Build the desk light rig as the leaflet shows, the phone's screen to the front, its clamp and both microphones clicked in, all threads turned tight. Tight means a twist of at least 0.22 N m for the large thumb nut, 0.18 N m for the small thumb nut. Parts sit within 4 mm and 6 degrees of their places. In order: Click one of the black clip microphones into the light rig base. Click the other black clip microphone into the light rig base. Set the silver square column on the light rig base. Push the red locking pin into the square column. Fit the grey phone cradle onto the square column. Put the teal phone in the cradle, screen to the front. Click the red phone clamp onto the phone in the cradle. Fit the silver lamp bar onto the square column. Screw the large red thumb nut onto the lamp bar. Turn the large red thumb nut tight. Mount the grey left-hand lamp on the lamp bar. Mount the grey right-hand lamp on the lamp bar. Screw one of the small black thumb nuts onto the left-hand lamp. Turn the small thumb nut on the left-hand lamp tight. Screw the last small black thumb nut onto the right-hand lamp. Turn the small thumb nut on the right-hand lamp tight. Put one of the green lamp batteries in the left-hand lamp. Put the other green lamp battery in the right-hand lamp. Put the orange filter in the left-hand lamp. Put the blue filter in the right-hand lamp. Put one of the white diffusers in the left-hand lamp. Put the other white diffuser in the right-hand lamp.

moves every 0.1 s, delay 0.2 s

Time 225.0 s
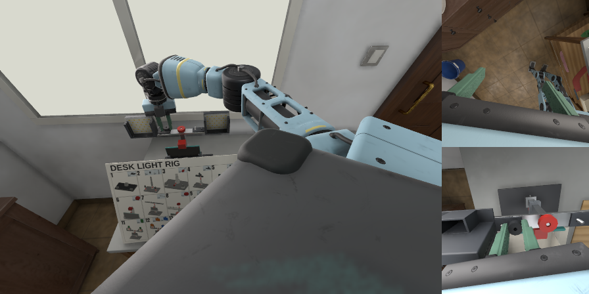C543 R441600384500600501599500515024e512543353 L360559192500600500566500575110e405510130 E451543

R501501500499553501500
R501501499499553501500e501496500
R501501499500553500500
R501501499500552500500
R501501499500553500500
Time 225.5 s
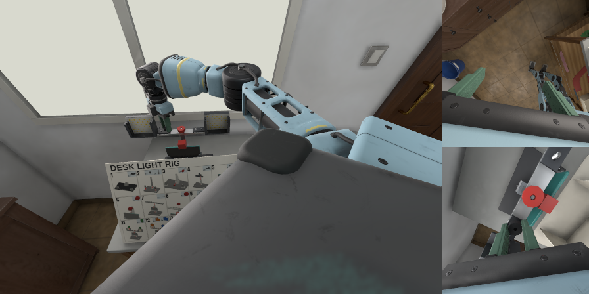C543 R441600384500600501565501424024e512542353 L360559192500600500566500575110e405510130 E451543

R501501499499549500500
R501501500499530500500
R500501500499510500510
R500501499
R500501499500500500500
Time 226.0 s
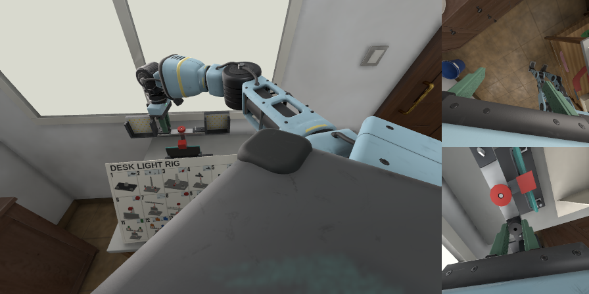C543 R441600384500600501493501400024e512541353 L360559192500600500566500575110e405510130 E451543

hold
R500499500500496500500
R500500500500477499500
R500500500500457499500
R500500501500448499500
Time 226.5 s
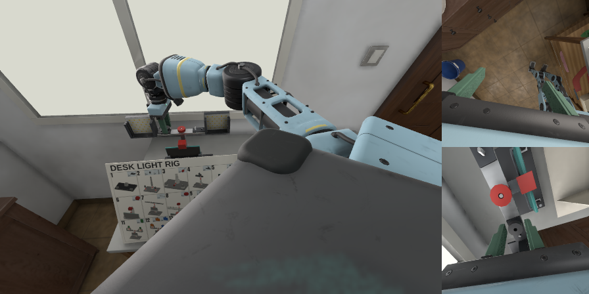C543 R441600383500600500500500400034e512542353 L360559192500600500566500575110e405510130 E451543

R500500501500446499500
R500500500499447499500
R499500501499447500500
R499500501500446500500
R500500500500446500500
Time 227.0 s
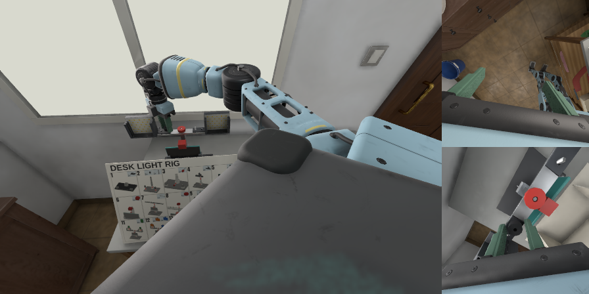C543 R441600384500600500583500445034e512543352 L360559192500600500566500575110e405510130 E451543

R500501500500447499500
R500501500500446499500
R499500500500446500500
R499500500500446500500
R500500500500447499500
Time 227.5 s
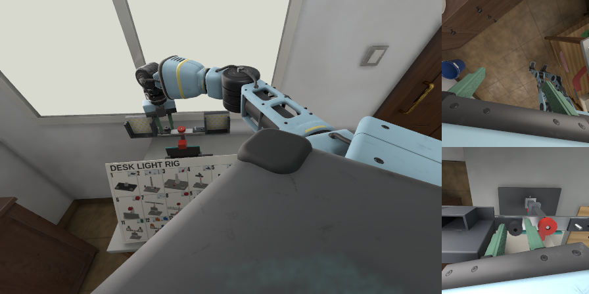C543 R441600384500600500590500544034e512544352 L360559192500600500566500575110e405510130 E451543

R500500499500447499500e499497500
R499500499500447500500
R499500500499447500500
R500500500499446499500
R500500499500446499500
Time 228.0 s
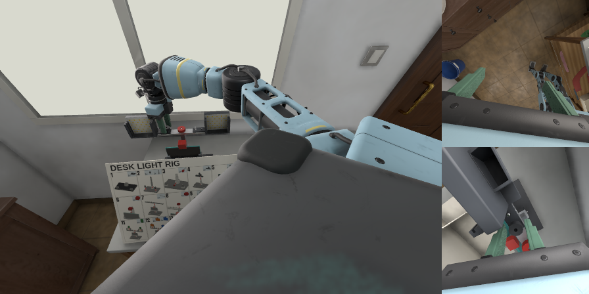C543 R441600384500600500510500600034e512543353 L360559192500600500566500575110e405510130 E451543

R500500499500447500500
R501500500500447500500
R501500500500446499500
R500500499500447499500
R500500499500446499500
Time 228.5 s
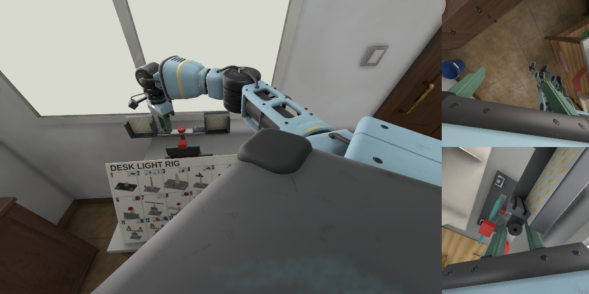C543 R441600383500600500420500560034e512544353 L360559192500600500566500575110e405510130 E451543

R500500500500446499500
R500500500499446499500
R501501500499450500500
R501501500500469500500
hold
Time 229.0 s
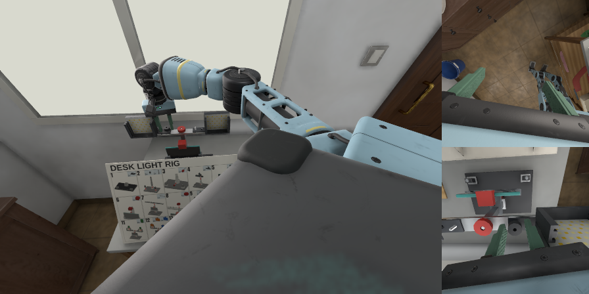C543 R441600383500600500407500462034e512545353 L360559192500600500566500575110e405510130 E451543

hold
hold
R500500500500477500500
R500500501499458499500
R500500501500470499500
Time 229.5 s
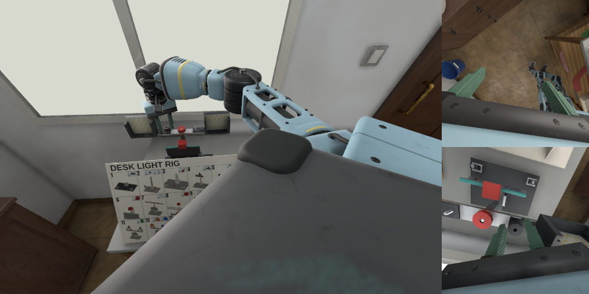C543 R441600383500600501418500443034e513545353 L360559192500600500566500575110e405510130 E451543

R500500500500490500500
hold
hold
R500500500500500500482
hold
hold
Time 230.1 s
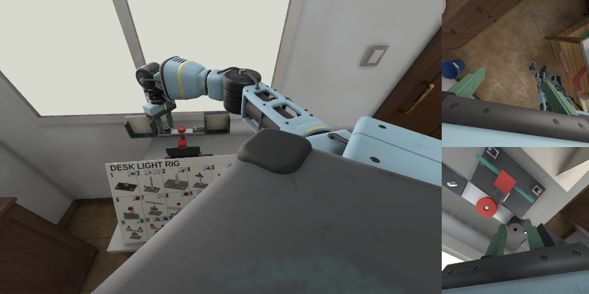C543 R441600383500600500444500417034e512545353 L360559192500600500566500575110e405510130 E451543

hold
R500500499500504500500
R500500499500523500500
R500500499500543500500e500496500
R500500499500552501500
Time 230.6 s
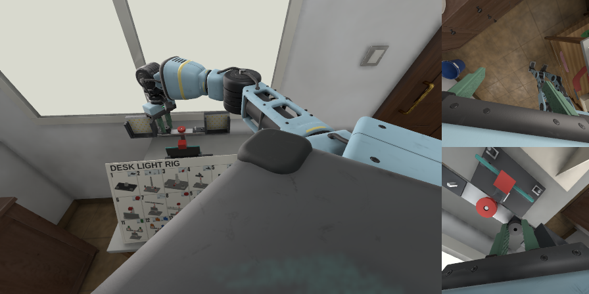C543 R441600383500600500442500418025e512545353 L360559192500600500566500575110e405510130 E451543

R500500499500553501500
R499500500500554500500
R499500500500554500500
R500500500500554500500
R500500500500553500500
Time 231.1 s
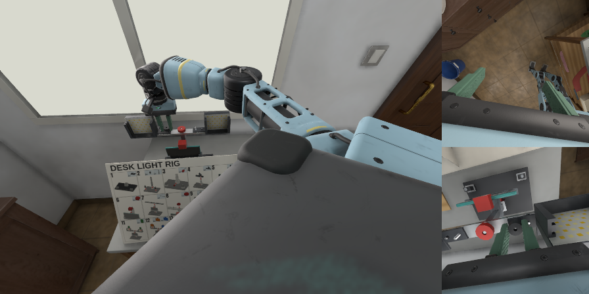C543 R441600383500600500400500498025e512544353 L361559192500600500566500575110e405510129 E451543

R500500500500553500500
R500500500500554500500
R500500500500554500500
R500500500500554500500e498496499
R500500500500554500500
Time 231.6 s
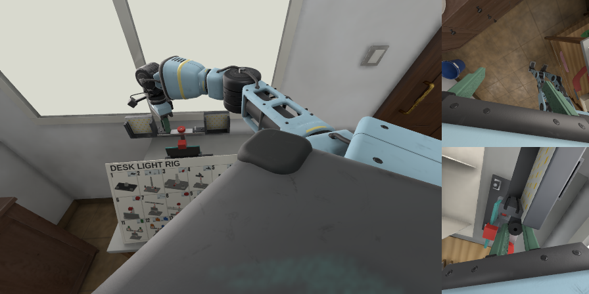C543 R441600383500600500447499585025e512544353 L361559192500600500566500575110e405510129 E451543

R501500500500553500500
R501500500500553500500
R501500501500554501500
R501500501500554501500
R501500500500553500500
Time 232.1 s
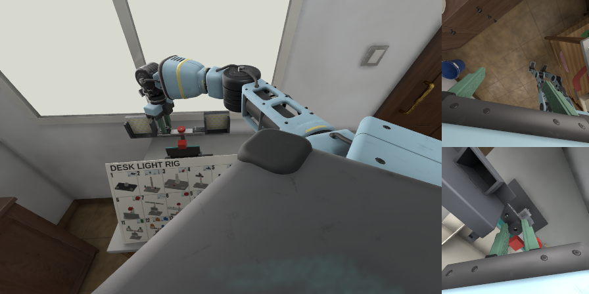C543 R441600383500600501545499589025e512543352 L361559192500600500566500575110e405510129 E451543

R500500500500554500500
R500500500500554500500
R501500500500553500500
R501500500500553500500e501496499
R501500500500554500500
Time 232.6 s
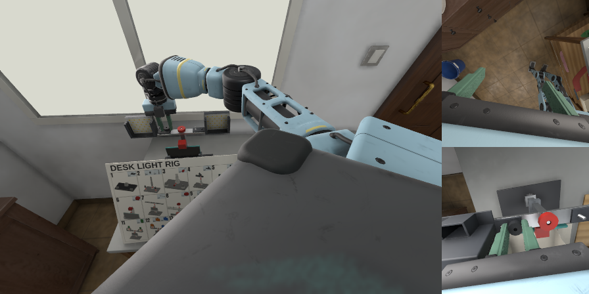C543 R441600384500600500600500507025e512543352 L361559192500600500566500575110e405510129 E451543

R501500499500554500500
R501500499500554500500
R501500499500553500500
R501500499500553500500
R501500499500550500500
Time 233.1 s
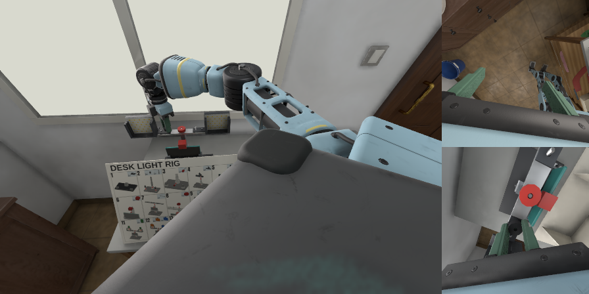C543 R441600383500600501558501418025e513542353 L361559192500600500566500575110e405510130 E451543

R500500499499531500500
R500500500499511500510
hold
hold
hold
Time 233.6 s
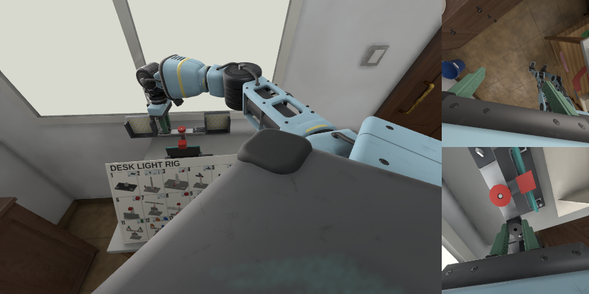C543 R441600383500600501493501400025e513542353 L361559192500600500566500575110e405510129 E451543

R500500499500496500500
R500500500500477500500
R500500501500456499500
R500500501500448499500
R500500500500447500500
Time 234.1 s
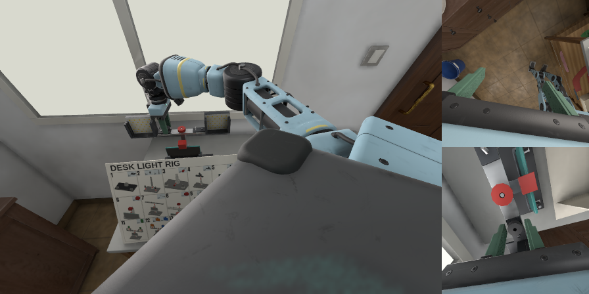C543 R441600383500600500508500400035e513542353 L361559192500600500566500575110e405510130 E451543

R500500501500446500500
R500500501500446499500
R499500500500446499500e498498499
R499500500500447500500
R499500500500447500500
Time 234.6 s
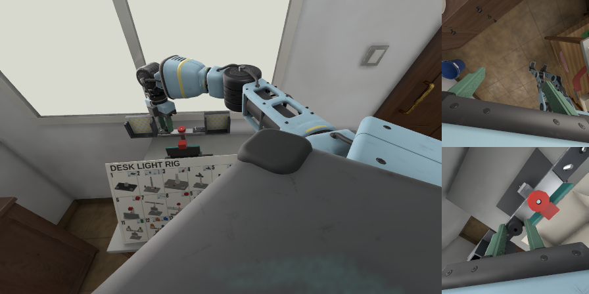C543 R441600384500600500589500454035e512543353 L361559192500600500566500575110e405510129 E451543

R500500500500446499500
R499500500500446499500
R499500500500446499500
R500501500500447499500
R500500500499447500500
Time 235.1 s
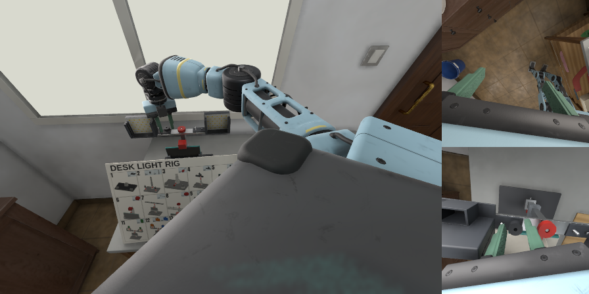C543 R441600384500600501585500553035e512543352 L361559192500600500566500575110e405510129 E451543

R500500499499447500500
R500500499500446499500
R500500500500446499500
R500500500500447500500
R500500499500447500500
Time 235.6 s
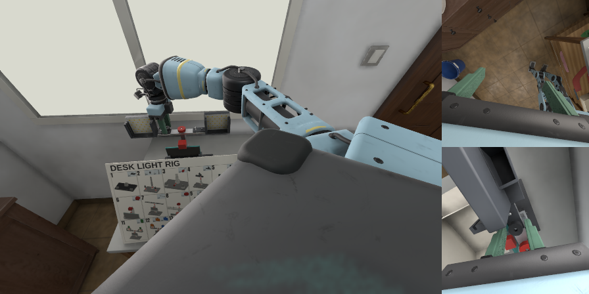C543 R441600383500600500499500600035e512544352 L361559192500600500566500575110e405510129 E451543

R500500499500446499500
R500500500500446499500
R500500500499447499500
R501500500499446499500e500497500
R500500499500446500500
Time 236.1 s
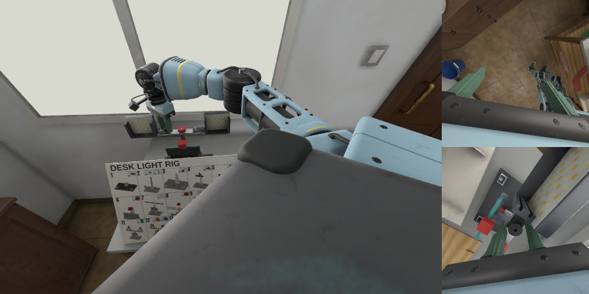C543 R441600383500600501414500551035e512545353 L361559192500600500566500575110e405510129 E451543

R500500500500446500500
R501500500500450499500
R501500500500470499500
R500500500500490500500
hold
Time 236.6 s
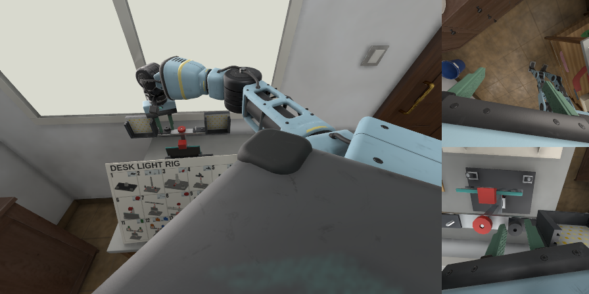C543 R441600383500600500411500454035e513544353 L361558192500600500566500575110e405510129 E451543

R500500500500500500500
hold
R500500500500496500500
R500500501500478500500
R501500501500461499500
R501500500500471499500
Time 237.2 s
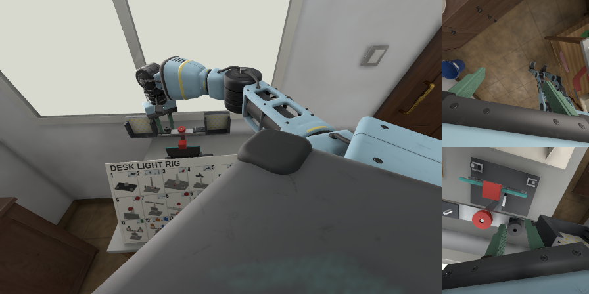C543 R441600383500600500417500444035e513544353 L361559192500600500566500575110e405510129 E451543

R500500500500490500500
hold
R500500500
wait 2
R500499501
hold
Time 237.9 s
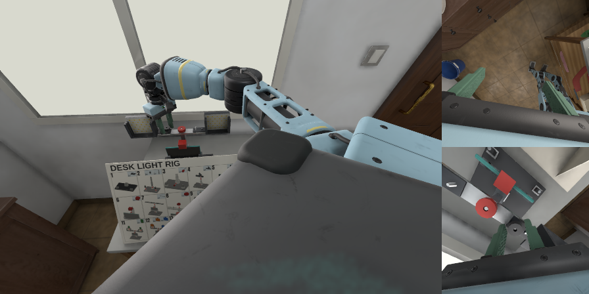C543 R442600383500600501444500417035e513545353 L361559192500600500566500575110e405510129 E451543

hold
R499500499500500500482
hold
R500500500
hold
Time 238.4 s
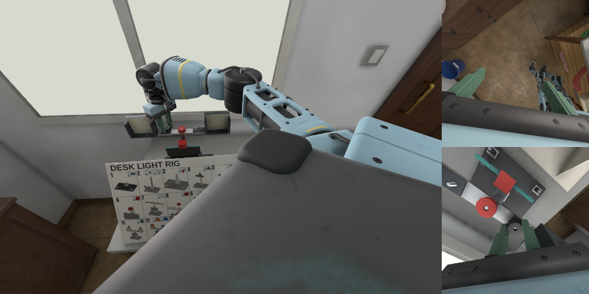C543 R441600383500600501444500417025e513544353 L361559192500600500566500575110e405510129 E451543

R500500500500503500500
R500500500500522500500
R500500500500543500500
R499500500500552501500
R499500499500554501490
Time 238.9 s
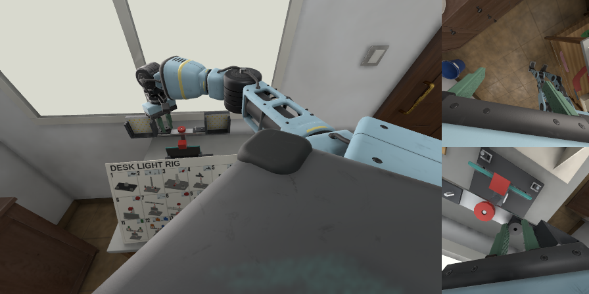C543 R441600383500600500426500433025e513544353 L361559192500600500566500575110e405510129 E451543

R499500500500554500500
R499500500500553500500e498496499
R500500500500553501500
R500500500500554501500
R500500500500554500500
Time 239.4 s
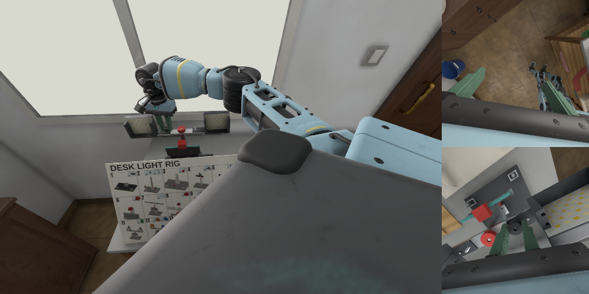C543 R441600383500600500404500528024e512544352 L361558192500600500566500575110e406510129 E451543

R500500500500553500500
R500500500500553500500
R500500500500554500500
R500500500500554500500
R501500500500553500500
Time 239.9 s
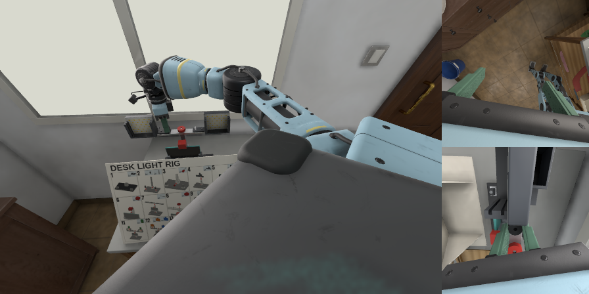C543 R441600383500600500474500597024e512544352 L361558192500600500566500575110e406510129 E451543

R501500500500553500500
R501500501500554500500
R501500501500554501500e499496499
R501500500500554500500
R500500500500553500500
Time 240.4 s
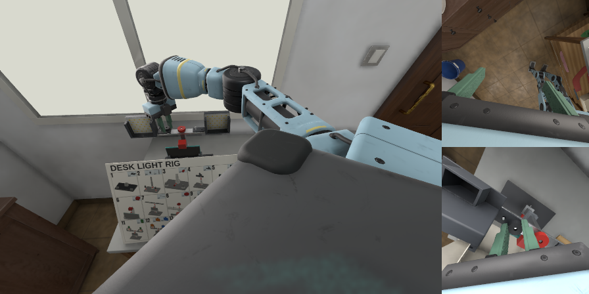C543 R441600384500600500570500572024e512544352 L361559192500600500566500575110e405510129 E451543

R500501500500553500500
R501500500500554500500
R501500500500554500500
R501500499500553500500
R501501499500553500500
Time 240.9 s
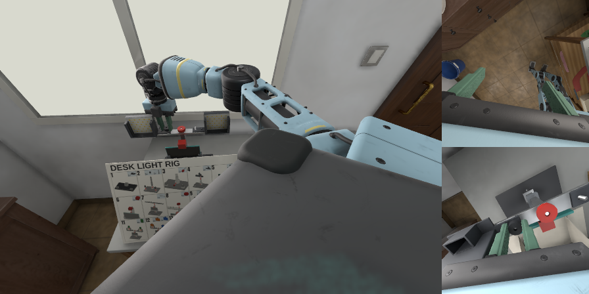C543 R441600384500600500597500477024e512543352 L360559192500600500566500575110e405510130 E451543

R501501499500554500500
R501501499500554500500
R501501499500553500500
R501501500500549500500e499496500
R501501500499531500500
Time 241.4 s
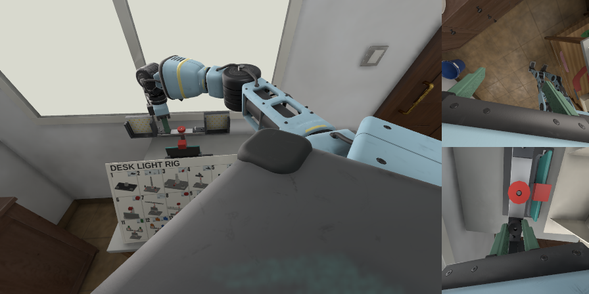C543 R441601384500600501531501405024e512543353 L360559192500600500566500575110e405510130 E451543

R500501500500511500510
hold
hold
hold
R500499499499496500500
R500500500499477500500
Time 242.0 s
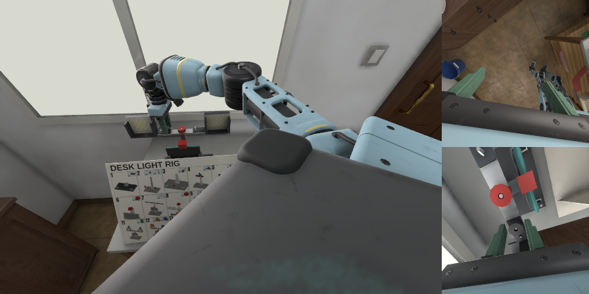C543 R441601383500600501494501400034e512541353 L361559192500600500566500575110e405510129 E451543

R500500501500457499500
R500500501500448499500
R500500500500447500500
R500500500500447500500
R500500501500446499500
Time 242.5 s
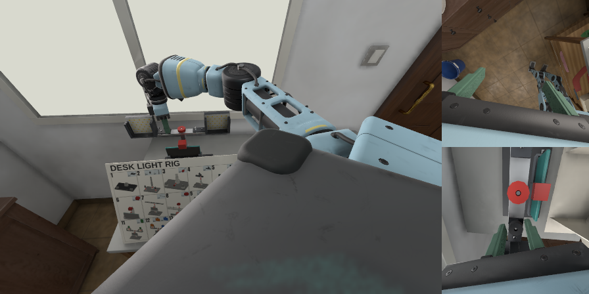C543 R441600384500600500547500412034e512542352 L361559192500600500566500575110e405510129 E451543

R499500501500446499500
R499500500500447500500
R499500500500447500500
R500500500500447499500
R500500500500446499500
